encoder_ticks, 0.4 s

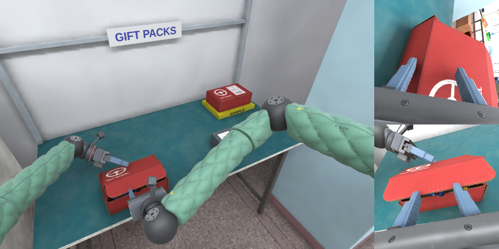R joints 80 -3 -108 110 11 -100 109, 613 306 160, 90 15 -41, 16 -99 0, 56. L joints 67 53 -84 73 144 -81 -54, 806 350 96, -29 -85 -45, -71 -12 69, 68. Torso joints 732. Base. Camera 148 303 773, 75 -26 -61, -32 -95 1
2953,2017,816,3298,2174,915,3287,56,2807,2654,1093,2880,3691,1126,1438,68,732,0,0,2048

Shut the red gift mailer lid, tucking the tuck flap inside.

2943,2010,784,3276,2132,922,3307,56,2807,2649,1092,2870,3699,1114,1448,68,733,0,0,2048
